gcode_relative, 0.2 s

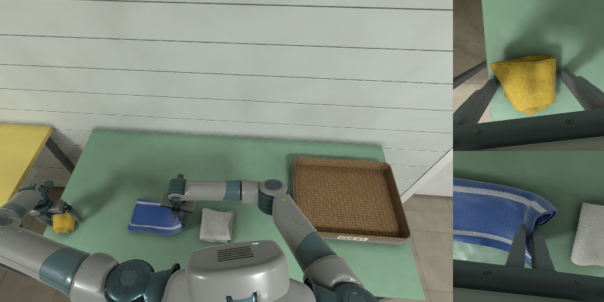R 445 293 65, 1 15 -99, -5 -99 -15, 10. L 387 815 15, 0 0 -100, 21 -98 0, 125. Base. Camera -15 9 1228, 58 8 -81, 11 -99 -2

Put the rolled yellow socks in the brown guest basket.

T1 G91 G1 X0.0 Y0.0 Z0.0 A0.0 B0.0 C0.0 S5.0
T2 G91 G1 X0.1 Y0.7 Z0.0 A-0.1 B0.1 C0.0 S85.4
